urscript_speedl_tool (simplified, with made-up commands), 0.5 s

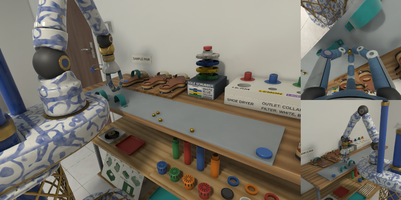R -222 301 897, 1 100 1, 35 -1 94, 10, tips 0 -15 147, 9 5 146, -12 8 147. Base. Camera 370, -4 40 92, 99 10 0

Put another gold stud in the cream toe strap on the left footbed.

speedl(in_tool([-0.085, 0.210, -0.018, -0.02, -0.01, -0.13]), a=5)
rq_move(255)
set_thumb([0.000, 0.000, 0.000])
set_index([0.000, 0.000, 0.000])
set_middle([0.000, 0.000, 0.000])
set_base([0.000, 0.000, 0.000])
